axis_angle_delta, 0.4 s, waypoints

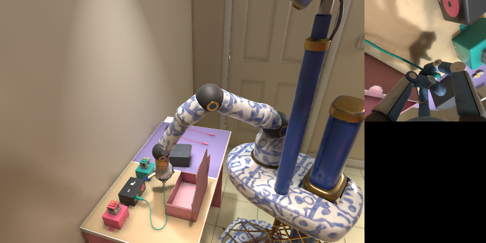R 436 309 45, 24 -19 -95, 73 -62 31, 14, tips 0 29 102, 8 1 131, -8 0 130. Base. Camera -244 846 892, 61 -61 -51, -73 -69 -4

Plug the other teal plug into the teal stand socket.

position: 1.3 -2.3 4.4; rotation: 0.00 0.01 1.00 26.1; gripper: 0.0; thumb: 0.0 0.0 0.0; index: -1.2 -0.1 -0.7; middle: 1.2 -0.1 -0.8
base: 0.0 0.0 0.0
